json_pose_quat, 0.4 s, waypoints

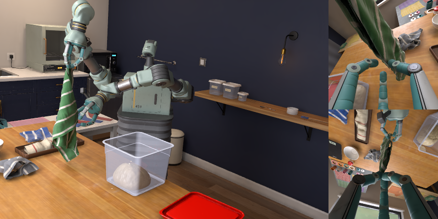R 518 -324 1365, 18 -18 -97, 80 59 4, 0, tips 0 -9 146, 4 1 143, -6 6 145. L 489 -282 1115, 81 -38 -44, -43 -90 0, 27, tips 0 21 146, 19 -11 146, -18 -11 146. Base. Camera 1942 76 1579, -97 1 -25, -1 100 9
{"right": {"position": [0.518, -0.324, 1.365], "rotation": [0.122, 0.449, 0.884, -0.038], "gripper": 0.000, "thumb": [0.000, -0.009, 0.146], "index": [0.004, 0.001, 0.143], "middle": [-0.006, 0.006, 0.145]}, "left": {"position": [0.489, -0.282, 1.115], "rotation": [0.115, 0.828, -0.188, 0.515], "gripper": 0.027, "thumb": [0.000, 0.021, 0.146], "index": [0.019, -0.011, 0.146], "middle": [-0.018, -0.011, 0.146]}, "base": [0.000, 0.000, 0.000]}

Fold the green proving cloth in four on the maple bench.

{"right": {"thumb": [0.000, 0.000, 0.141], "index": [-0.004, -0.002, 0.139], "middle": [0.003, -0.002, 0.138]}, "left": {"position": [0.488, -0.285, 1.115], "gripper": 0.020, "thumb": [0.000, 0.019, 0.146], "index": [0.015, -0.010, 0.146], "middle": [-0.016, -0.009, 0.146]}}
